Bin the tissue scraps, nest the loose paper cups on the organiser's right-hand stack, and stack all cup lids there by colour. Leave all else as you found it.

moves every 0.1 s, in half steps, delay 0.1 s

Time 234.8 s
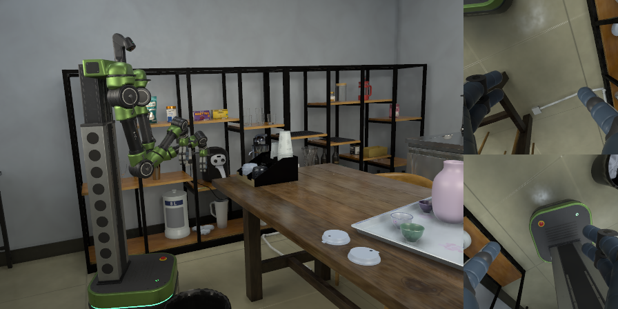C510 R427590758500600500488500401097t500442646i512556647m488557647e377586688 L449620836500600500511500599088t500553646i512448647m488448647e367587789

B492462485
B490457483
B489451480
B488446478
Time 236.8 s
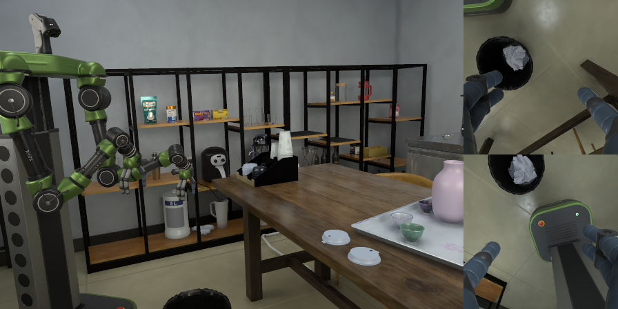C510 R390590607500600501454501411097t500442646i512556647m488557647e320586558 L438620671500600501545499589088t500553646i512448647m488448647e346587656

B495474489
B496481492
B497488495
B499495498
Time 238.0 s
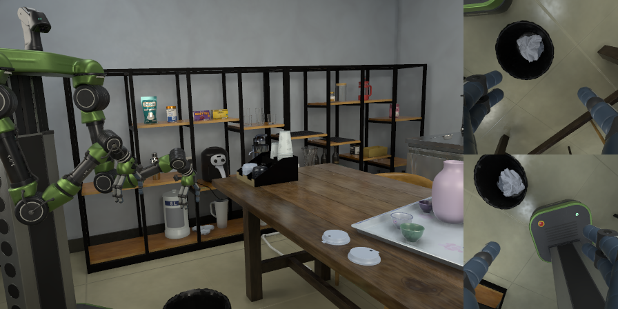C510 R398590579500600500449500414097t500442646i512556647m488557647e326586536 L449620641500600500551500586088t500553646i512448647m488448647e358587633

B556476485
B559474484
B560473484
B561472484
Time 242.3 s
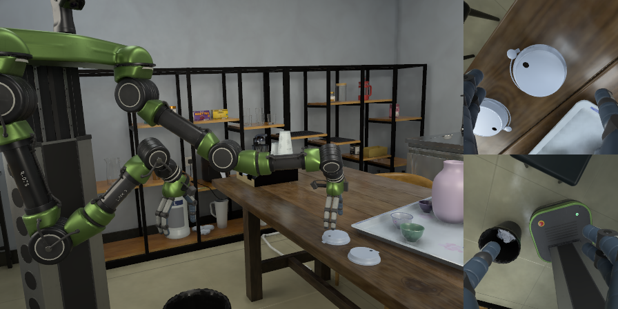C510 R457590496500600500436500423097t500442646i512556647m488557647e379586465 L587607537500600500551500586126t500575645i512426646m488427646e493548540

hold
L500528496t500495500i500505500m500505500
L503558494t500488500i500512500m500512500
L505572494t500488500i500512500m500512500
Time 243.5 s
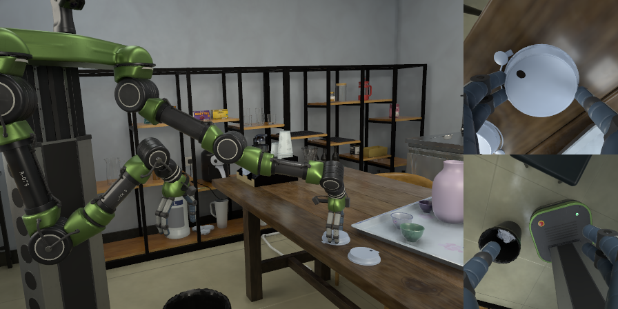C510 R457590496500600500436500423097t500442646i512556647m488557647e379586465 L588620536500600500551500586077t500549646i512453647m488455647e498540539

Lt500492500i500506500m500503500
L496488502500502500500t500491500m500505500
L496468504t500490500i500509500m500507500
L497448510500506500500
L496432520500512500500
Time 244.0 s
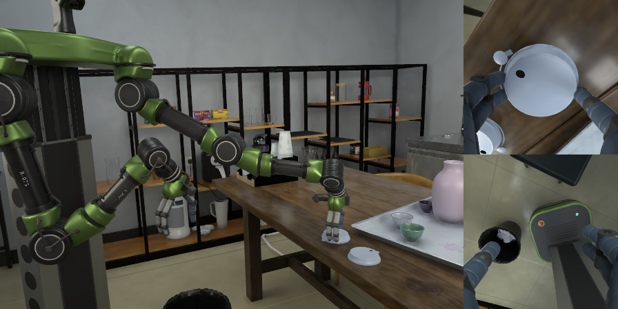C510 R457590496500600500436500423097t500442646i512556647m488557647e379586465 L588618536500600500551500586077t500547646i512453647m488454647e497542539

L497430530500518500500
L496436540500524500500
L498452536500522498500
L498472522
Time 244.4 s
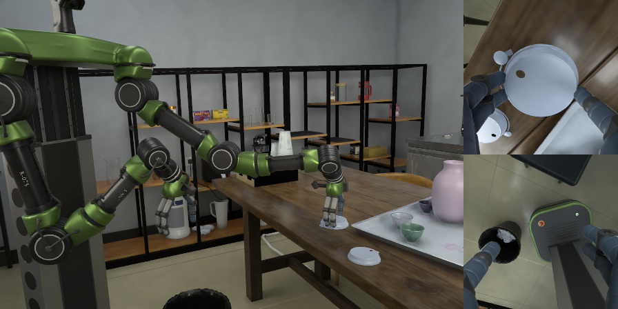C510 R457590496500600500436500423097t500442646i512556647m488557647e379586465 L588607541500600500560500580077t500547646i512453647m488454647e492549543

L497486510500506500500
L498494502
hold
hold
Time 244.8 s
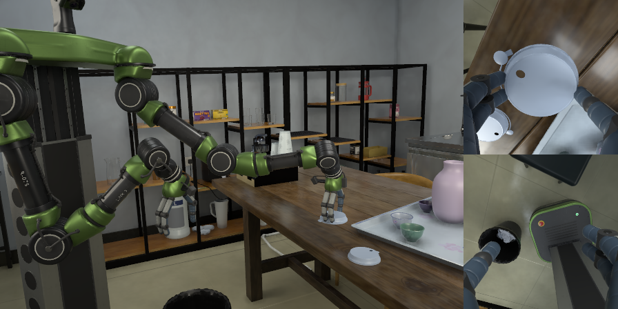C510 R457590496500600500436500423097t500442646i512556647m488557647e379586465 L588605543500600500564500577077t500547646i512453647m488454647e491551544

hold
B501500504
B501500512
B500500520
B500500528
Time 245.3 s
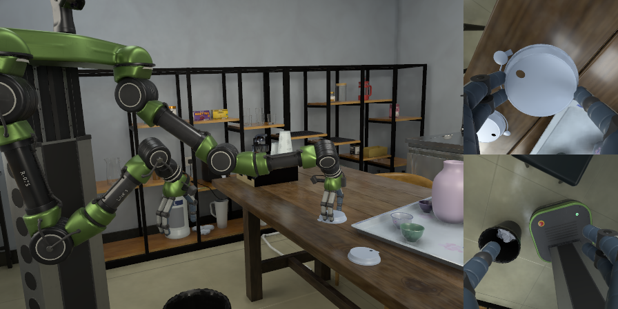C510 R458590497500600500437500422097t500442646i512556647m488557647e380586465 L588605546500600500562500578077t500547646i512453647m488454647e491551546

B500500536
B500500544
B500501550
B501501556
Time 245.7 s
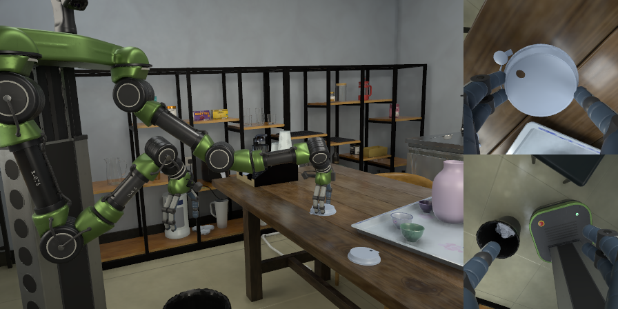C510 R460590508500600500448500415097t500442646i512556647m488557647e388586467 L582605574500600500552500585077t500547646i512453647m488454647e486551563

B501501562
B500501568
B500501572
B500500576
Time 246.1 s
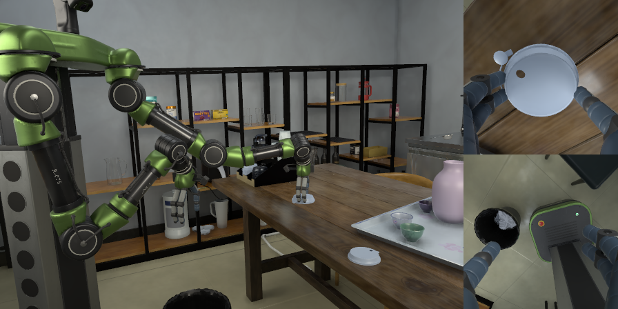C510 R461590523500600500463500407097t500442646i512556647m488557647e396586470 L571605608500600500537500593077t500547646i512453647m488454647e478551580

B500500578
B501501580
B501501581
B501501581
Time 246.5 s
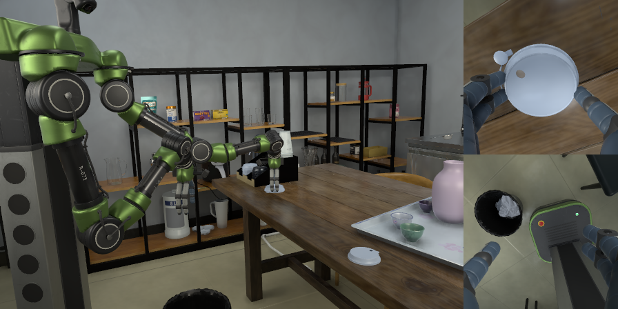C510 R458590544500600500486500401097t500442646i512556647m488557647e407586476 L544605652500600500514500599077t500547646i512453647m488454647e461551603

B500501580
B500501579
B500501577
B501501573
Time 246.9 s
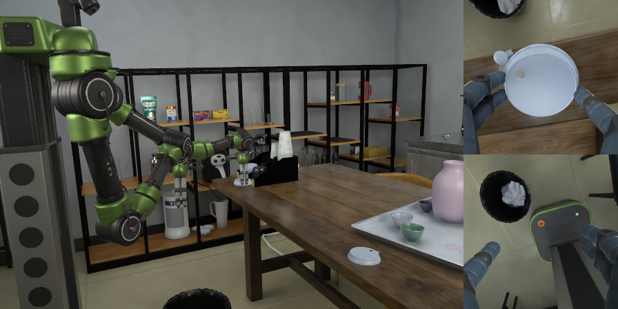C510 R448590566500600500514500401097t500442646i512556647m488557647e419586489 L501605695500600500486500599077t500547646i512453647m488454647e432551626

B501501569
B501500564
B500500558
B500501552
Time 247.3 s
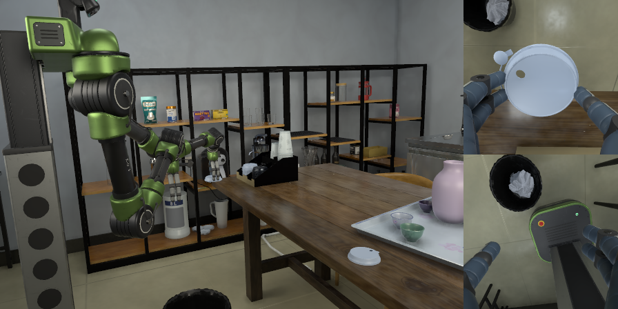C510 R439590580500600500532500405097t500442646i512556647m488557647e423586497 L467605715500600500468500595077t500547646i512453647m488454647e415551634

B500501546
B500500539
B500500530
B500500522
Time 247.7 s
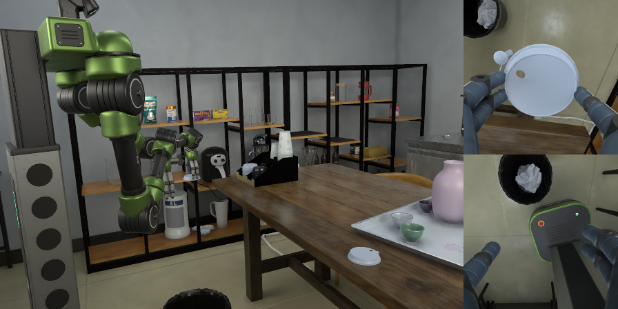C510 R429590588500600500545500411097t500442646i512556647m488557647e426586504 L438605727500600500455500589077t500547646i512453647m488454647e398551639

B500500514
B500500507
hold
hold
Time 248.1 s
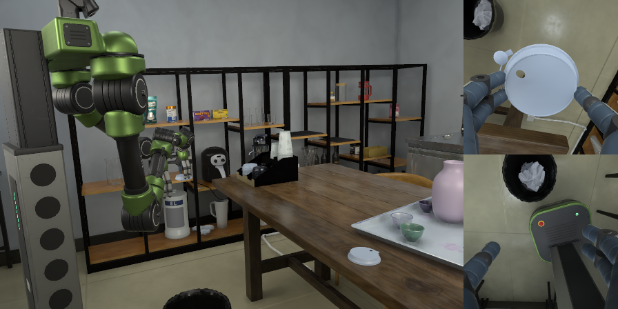C510 R426590591500600500549500413097t500442646i512556647m488557647e427586507 L428605730500600500451500587077t500547646i512453647m488455647e393551640

hold
R524500484500504500500t500492500i500509500m500509500
R549502471500510500500t500483499i500513500m500513500
R579504454500516500500t500485500i500513500m500513500
R598506444500520500500i500509499m500509499
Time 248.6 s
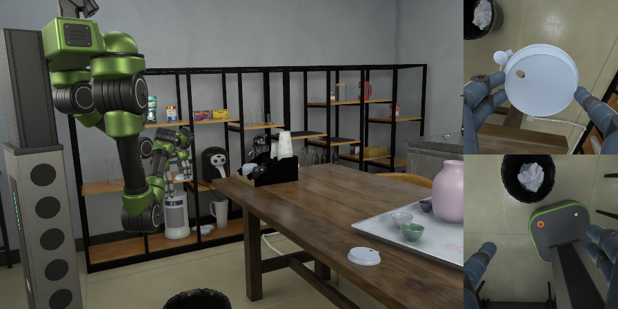C510 R431590588500600500546500411119t500430646i512567647m488567647e427586503 L428605730500600500451500587077t500547646i512453647m488454647e393551640

R611508437500522500500t500498500
R616508434500524500500m500502500
R618508434500524498500
R620506434500524498500i500501500
